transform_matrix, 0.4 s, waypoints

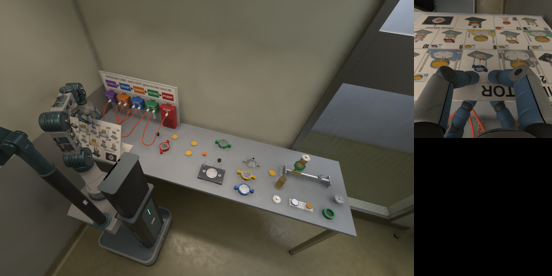R 339 -355 252, 0 0 -100, 73 -68 0, 27, tips 0 -22 157, 24 0 157, 0 25 157, -23 0 157. Base. Camera -640 341 1183, 14 -65 -75, -96 -28 6
matrix: 0.680 0.733 -0.002 0.339 0.733 -0.680 0.003 -0.355 0.001 -0.003 -1.000 0.252; gripper: 0.027; thumb: 0.000 -0.022 0.157; index: 0.024 0.000 0.157; middle: 0.000 0.025 0.157; ring: -0.023 0.000 0.157
base: 0.000 0.000 0.000

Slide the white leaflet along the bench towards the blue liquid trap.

gripper: 0.014; thumb: 0.000 -0.014 0.157; index: 0.018 0.000 0.157; middle: 0.000 0.018 0.157; ring: -0.021 0.000 0.158
